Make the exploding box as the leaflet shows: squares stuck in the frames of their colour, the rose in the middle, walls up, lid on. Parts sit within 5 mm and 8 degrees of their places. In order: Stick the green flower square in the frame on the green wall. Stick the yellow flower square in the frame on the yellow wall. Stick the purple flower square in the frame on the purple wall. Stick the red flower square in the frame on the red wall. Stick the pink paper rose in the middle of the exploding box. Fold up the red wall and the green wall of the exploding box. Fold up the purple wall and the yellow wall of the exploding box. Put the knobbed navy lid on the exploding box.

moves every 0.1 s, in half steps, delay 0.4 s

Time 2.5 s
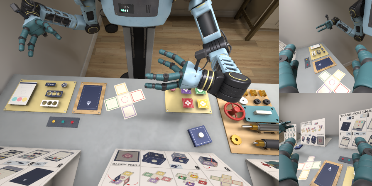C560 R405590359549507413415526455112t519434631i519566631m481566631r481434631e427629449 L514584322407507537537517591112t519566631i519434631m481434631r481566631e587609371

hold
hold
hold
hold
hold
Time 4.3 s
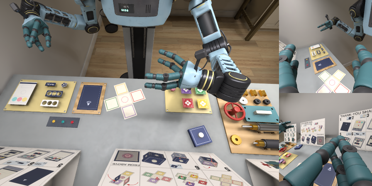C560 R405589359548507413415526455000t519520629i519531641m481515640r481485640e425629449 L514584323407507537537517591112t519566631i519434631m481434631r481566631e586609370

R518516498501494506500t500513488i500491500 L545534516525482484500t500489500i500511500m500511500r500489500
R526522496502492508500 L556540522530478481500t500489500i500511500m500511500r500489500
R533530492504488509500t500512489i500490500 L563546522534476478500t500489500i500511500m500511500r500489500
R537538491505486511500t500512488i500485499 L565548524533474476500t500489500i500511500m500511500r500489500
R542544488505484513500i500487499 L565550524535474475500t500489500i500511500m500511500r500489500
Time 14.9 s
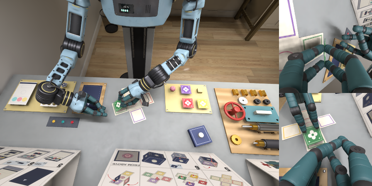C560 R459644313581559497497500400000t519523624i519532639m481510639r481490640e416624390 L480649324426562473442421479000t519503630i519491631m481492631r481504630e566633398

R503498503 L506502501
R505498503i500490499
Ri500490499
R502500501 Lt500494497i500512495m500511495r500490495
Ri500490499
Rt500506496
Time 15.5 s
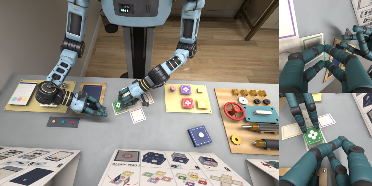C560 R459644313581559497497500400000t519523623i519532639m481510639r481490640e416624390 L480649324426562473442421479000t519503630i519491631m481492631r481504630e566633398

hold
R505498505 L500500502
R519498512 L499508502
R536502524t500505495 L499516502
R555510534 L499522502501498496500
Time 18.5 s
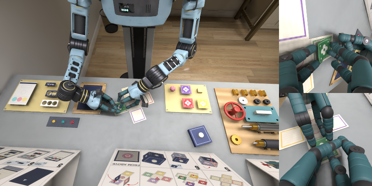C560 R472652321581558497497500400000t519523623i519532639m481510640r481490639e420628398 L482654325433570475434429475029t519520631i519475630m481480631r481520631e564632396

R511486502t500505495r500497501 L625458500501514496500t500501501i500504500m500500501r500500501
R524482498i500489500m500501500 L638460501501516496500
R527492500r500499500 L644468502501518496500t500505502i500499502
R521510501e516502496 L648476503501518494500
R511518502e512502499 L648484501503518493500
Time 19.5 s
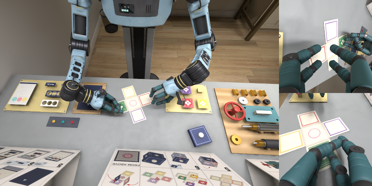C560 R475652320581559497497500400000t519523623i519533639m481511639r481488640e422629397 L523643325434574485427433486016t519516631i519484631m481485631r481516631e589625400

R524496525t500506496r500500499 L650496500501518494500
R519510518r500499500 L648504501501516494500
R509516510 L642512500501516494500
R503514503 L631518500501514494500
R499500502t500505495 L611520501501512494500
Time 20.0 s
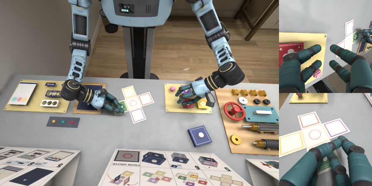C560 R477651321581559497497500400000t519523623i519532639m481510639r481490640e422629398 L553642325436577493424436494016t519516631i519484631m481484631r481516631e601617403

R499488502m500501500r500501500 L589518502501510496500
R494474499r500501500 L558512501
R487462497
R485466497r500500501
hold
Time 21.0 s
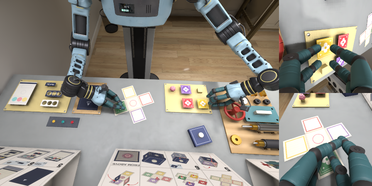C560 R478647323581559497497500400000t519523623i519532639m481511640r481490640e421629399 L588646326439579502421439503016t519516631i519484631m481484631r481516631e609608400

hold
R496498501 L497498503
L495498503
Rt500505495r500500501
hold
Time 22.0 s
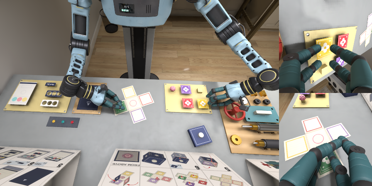C560 R477647323581559497497500400000t519523623i519532639m481511640r481489640e421629399 L587646326439580502421439503016t519516631i519484631m481484631r481516631e609608400

Rr500500499 L498526499500500498500
Ri500490499r500500499 L498534499
Rr500499500 L498534500
Rt500506496r500500501 L498524500
Ri500490499r500501500 L497514503t500495500i500504500m500505500r500495500
Rr500501500 L493502504
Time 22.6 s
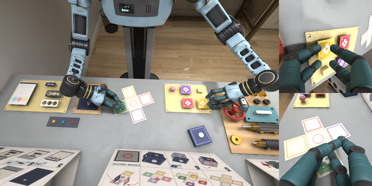C560 R477647323581559497497500400000t519523623i519532639m481511640r481490639e421629399 L587649325440580502420440503016t519516631i519484631m481484631r481516631e609608400

L491496504t500495500i500504500m500505500
Rt500505495r500499500 L488492503t500495500i500504500m500501500r500495500
Ri500489500 L488492503t500495500i500499500m500499500r500495500
Lt500495500r500495500
Lt500496500r500495500
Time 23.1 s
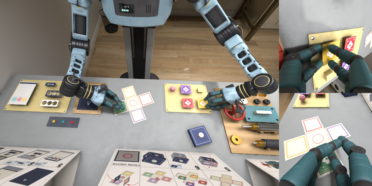C560 R477647323581559497497500400000t519523623i519532639m481511640r481490639e421629399 L587653325440580502420440503009t519512631i519487631m481488631r481512631e608610400

L498496500t500498499i500504499m500505499r500497499
Lt500496498i500511497m500511497r500493497
Rt500506496 Lt500493496i500515494m500515494r500489494
Ri500490499 L499498502i500513495r500489494
R497500503 L499490502t500493497i500510496
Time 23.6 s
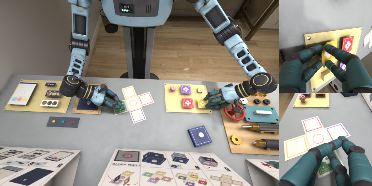C560 R477647323581559497497500400000t519523623i519532639m481511640r481490639e421629399 L585652325440580502420440503003t519505631i519487631m481487631r481506631e608610400

R495500505 L497474503
R496498507i500489499e505502503 L489450505500498502500
R494498510 L473428508501494504500
R494496512 L446426515500490508500
R493496514i500489499 L413440522498486511500
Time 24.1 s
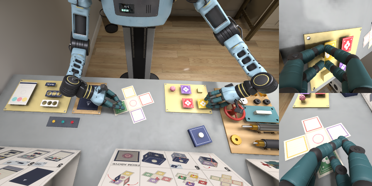C560 R477647323581559497497500400000t519523623i519533639m481511640r481489639e421629399 L585651325440580502420440503000t519504630i519492630m481492630r481504630e608610400

R491496514500498500500 L384464531499482513500
R490496517 L368482535499480515500
R488496519t500505495 L361492536497480515500
R487496522i500489500 L358496535497480515500
R487496522 L356496535497480515500
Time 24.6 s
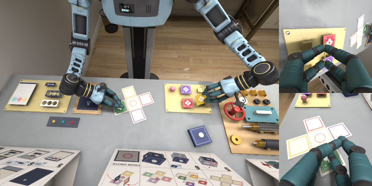C560 R476646325581559497497500400000t519523623i519533639m481511640r481489639e421630400 L576639327437578498422437499000t519504630i519492630m481492630r481504630e609609403

R487494524 L357496537498480517500
R487494524 L357498537498480517500
R485494524 L358498535498480517500
R487494522 L358502535497480515500
R488494521 L358510535497480515500
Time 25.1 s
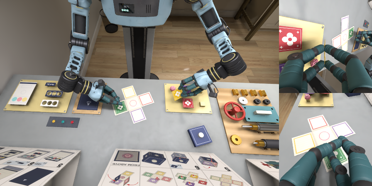C560 R474645328581559498497500400000t519523623i519533639m481511640r481489639e419630403 L548638333432572488428431490000t519504630i519492630m481492630r481504630e603617411

R490496519 L360522534497482513500
R490496519i500489499 L363532536498486511500
R491498516t500506496e501504512 L370540534498490509500
R493498514 L380544530
R494496512 L397540526
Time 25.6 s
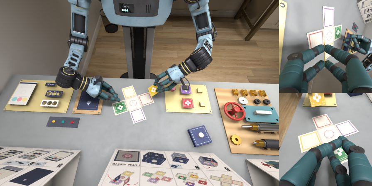C560 R471644332581559498497500400000t519523623i519532639m481511640r481489639e417630407 L520639339428565477438424481000t519504630i519492630m481492630r481504630e593625417

R496496509 L419534521
R497498507i500489499 L444522515
L467514510
hold
hold
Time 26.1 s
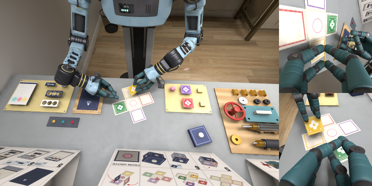C560 R470644335581559498497500400000t519523624i519533639m481511640r481489639e417631410 L496647345426562473442421478000t519504630i519492630m481492630r481504630e579632421

hold
Rt500505495
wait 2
L502500501
R502498501
L504500501
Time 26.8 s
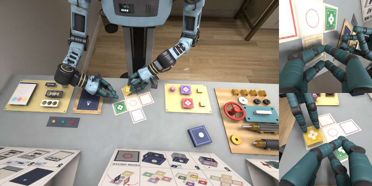C560 R469644336581559498497500400000t519523623i519533639m481511640r481489639e416631410 L490649346426562473442421479000t519504630i519492630m481492630r481504630e574633422

hold
Li500511495m500510496r500490495
hold
Rt500505496
R503500503 L500500502
R517500512i500489499 L499506502
R534502525 L497514503500498500500
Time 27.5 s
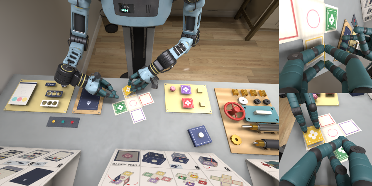C560 R469644336581559498497500400000t519523623i519532639m481511640r481489639e416631410 L491649346426562473442421479000t519504630i519492630m481492630r481504630e575633422

R553508535 L499520502501498496500
R561518541 L500522502503498493500
R556528536e525512535 L502520501504500489500
R542534529 L503518503505500487500
R524536517t500505495i500490500 L504514501505500485500
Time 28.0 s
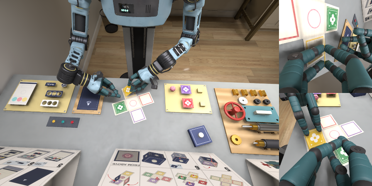C560 R473644338581559498497500400000t519523623i519532639m481511640r481489639e417631411 L490651346426562472442421478000t519504630i519492630m481492630r481504630e574633422

R512534509 L502510501505500487500
R505528505 L502504501504500489500
R503520503 Lt500495498i500508497m500507497r500493497
R500512502 L500498502t500498499i500503499m500503499r500498499
R500510502t500506496m500499500 L500494502500500500500t500501500i500499500m500499500r500501500
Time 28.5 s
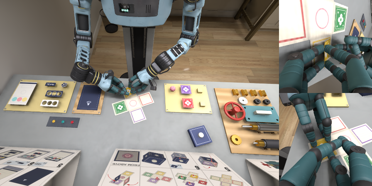C560 R482650343581559498497500400000t519523623i519533639m481511640r481489639e421633417 L491655346432568474436427476000t519504630i519492630m481492630r481504630e573633421

L500492502t500503500i500497500m500497500r500503500
L500492502t500505500i500495500m500495500r500505500
Ri500489499 Lt500515500i500486500m500486500r500513500
Ri500489499r500501500 Li500490500m500486499
L502496501t500510501i500494501m500487499r500510501
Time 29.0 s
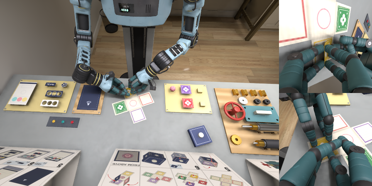C560 R482652344581558498498500400000t519523623i519532639m481511640r481490639e421633418 L491655346434571475434430475000t519505630i519491631m481491631r481506630e572634419

Lm500490499
Rr500502500
R500510502500502502500i500489499 Lm500492500
hold
Rr500501500
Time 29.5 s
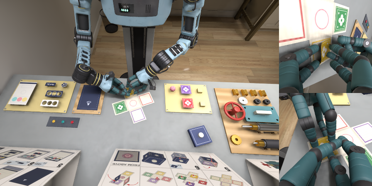C560 R482652344581558498498500400000t519523623i519532639m481510640r481490639e421633418 L491654346434571474434429475024t519520631i519480631m481479630r481518631e572634419

Lm500494501
Rr500502500
Rr500503499 L505500503
Rr500504499 L507498503m500496502
Rr500503499 L513496505
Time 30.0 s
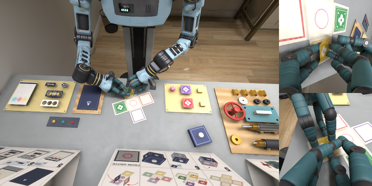C560 R482652344581558497497500400000t519523623i519532639m481511640r481490640e421633418 L491654346434571475434429475024t519520631i519480631m481476630r481519631e572634419

Rt500505495i500489500r500499500 L522492507t500496500i500504500m500501502r500497500
Rm500498500r500498500 L538482506500504498500t500497499i500504499m500501500r500497499
R500508500r500499500 L558472501501508498500t500494498i500509497m500508498r500491497
R500500500i500489500r500499500 L583460497501514496500t500491497i500513495m500514496r500487495
R504490499m500501500 L606456496501518494500t500499500i500500501m500505500r500500501e578470482
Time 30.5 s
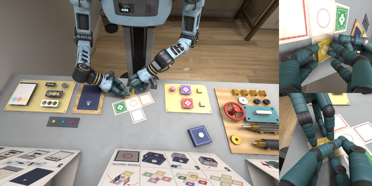C560 R482652344581558497497499400000t519523623i519532639m481511640r481491639e421633419 L492653347434571475434429475024t519520631i519480631m481475631r481519631e573634420

R516486498i500490499m500499500 L622456496501520494500i500496502m500502501
R526484498m500501500 L633462496501522494500t500504502m500500502
R525498500m500501500 L639470497503522493500
R517514502i500490499m500502500e514502499 L641478498502524491500r500501500
R507518503t500506496 L643484498502524491500
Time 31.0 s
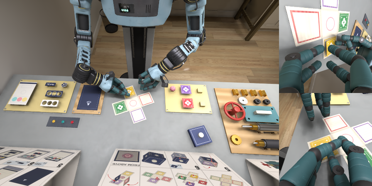C560 R482652343581559497497500400000t519523623i519532639m481510640r481490639e421633418 L507647347434573480430431479008t519513630i519489629m481484630r481511629e582631419

L643488498500524492500
R500500502m500499500r500501500 L643494496500522492500
R503492503i500489499 L643502496502522491500
R513488511i500489499m500499500r500501500 L634512496503520493500
R523488521m500501500r500500501 L620518497503520493500
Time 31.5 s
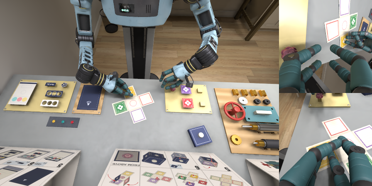C560 R486652343581559497497500400000t519523623i519532639m481511640r481490639e423634418 L535642347436576491425435490016t519516631i519484631m481484631r481516631e598622420

R522500524 L596518498501516494500
R514514517 L572516500501512494500
R506516509t500505495i500489500 L543512500
Rr500499500
R499498502m500499500
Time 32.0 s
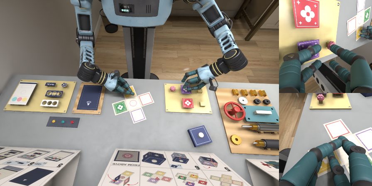C560 R488651345581559497497500400000t519523623i519533639m481511640r481490640e423634418 L562644346438579500421438501016t519516631i519484631m481484631r481516631e606614421

R499486502m500499500
R492472500r500498500e502500491
R485460497m500501500 L500498502
R485468497i500489499m500501500
hold
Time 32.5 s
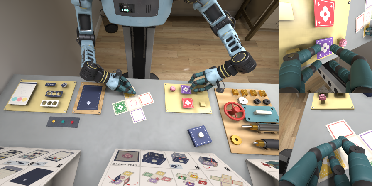C560 R490652346581559497497500400000t519523623i519533639m481512640r481490640e424634420 L570646346440580503420440504016t519516631i519484631m481484631r481516631e608612420

Rt500506496m500499500
hold
hold
hold
Ri500489499
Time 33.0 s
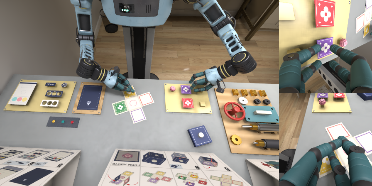C560 R488647346581559497497500400000t519523623i519532639m481512640r481488640e423634419 L570646346440580503420440504016t519516631i519484631m481484631r481516631e609611420

Rm500501500 L497498503
R496500501
L496498501
hold
Rt500505495
Ri500489500
hold
L499502502
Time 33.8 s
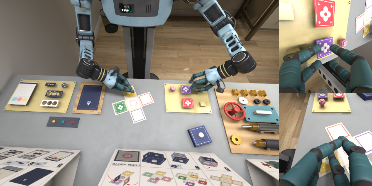C560 R488647346581559497497500400000t519524623i519533639m481512640r481488640e423634418 L570646346440580503420440504016t519516631i519484631m481484631r481516631e609611420

Ri500489499 L497516503498500500500
L497530505
L497536505
L497534503
Rt500505496 L497526503
L496514501t500495500i500505500m500505500r500495500
Ri500489499 L494504501
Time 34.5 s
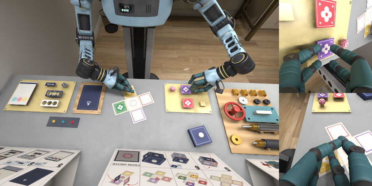C560 R487647346581559497497500400000t519523623i519532639m481512640r481488640e423634418 L570648346440580503420440504016t519516631i519484631m481484631r481516631e608612420

L490496502t500495500i500505500m500505500
L488492503t500495500r500495500
L488492503t500495500i500499500m500499500r500495500
L492494502t500495500i500499500r500495500
Lt500495500r500495500
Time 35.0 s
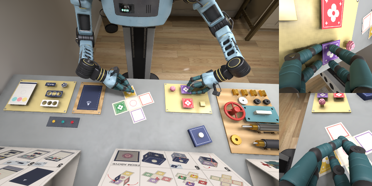C560 R487647346581559497497500400000t519523623i519532639m481512640r481488640e423634418 L569653346440580503420440504010t519513631i519487631m481487631r481513631e607613421

Lt500498498i500506498m500506498r500497498
Rt500505495 Lt500495497i500512496m500512496r500492496
Ri500490500 L499498502t500492496i500516494m500516494r500488494
Li500513495m500512495r500489495
R498498499 L499490502i500511496
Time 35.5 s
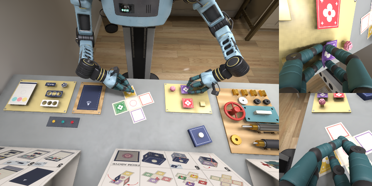C560 R487647346581559497497500400000t519523623i519532639m481512640r481488640e423634418 L567652346440580502420440504002t519506631i519488631m481488631r481506631e607613421

R498498492 L499474502
R495498481 L491452498501496504500i500511495
R495496470t500506496 L478430493499490506500
R492496459 L452426480498484511500
R492494448e509494451 L422440465497480515500
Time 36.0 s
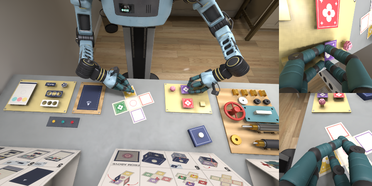C560 R487647345581559497497500400000t519523623i519532639m481512640r481488640e423634418 L567651346440580502420440504000t519504630i519492631m481492630r481504630e607613421

R489494437i500489499e511492442 L397462452498476517500e468534460
R487494427e511488434 L380478444498476519500
R488492421e510484428 L373490441496474519500
R487492419e510478426 L369494440496474519500
R487490419i500489499e509474424 L369498440496474517500
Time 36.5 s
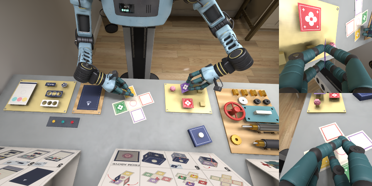C560 R487646339581559498497500400000t519523623i519533639m481512640r481488640e423633412 L561640343436577497423436499000t519504630i519492631m481492630r481504630e607613418

R487492419e510470426 L369502440496474517500
R488492421e510468428 L372512441496474517500
R489492425t500505496e511466432 L373526441495476515500
R489492435 L381538445497482513500
R491494445i500489498 L392548451
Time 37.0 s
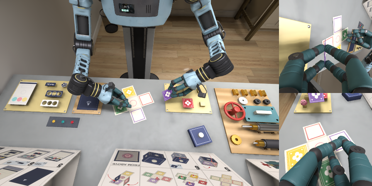C560 R485645323581559498497500400000t519523623i519532639m481512640r481488640e426630397 L537637331429569485432428487000t519504630i519492631m481492630r481504630e597622409

R494494456i500489499 L409548460
R494496466 L429540469
R497496478 L452528480
R497498488t500505495i500489500 L473516492
hold
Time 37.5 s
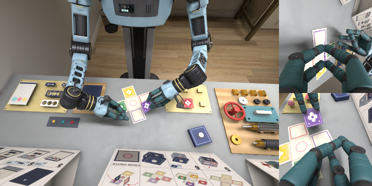C560 R483644308581558498497500400000t519523623i519532639m481512640r481488640e427623384 L512643318426562474442421479000t519504630i519492631m481492630r481504630e582629400

R500498500
Ri500489500
hold
hold
hold
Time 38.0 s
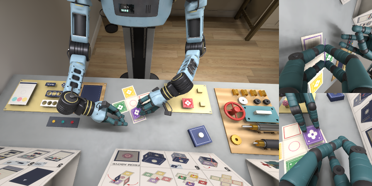C560 R482644303581559498497500400000t519523623i519533639m481512640r481488640e428620380 L503648314426561473442421479000t519504630i519492631m481492630r481504630e575630397

Ri500489499 L500500502
Rt500506496 L502500501
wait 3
R517500512i500489499 L500508500498498500500
R536502522 L500518498500496498500
R555510534 L500524498501496496500
R563518541t500505496e527524529 L500524500502498491500
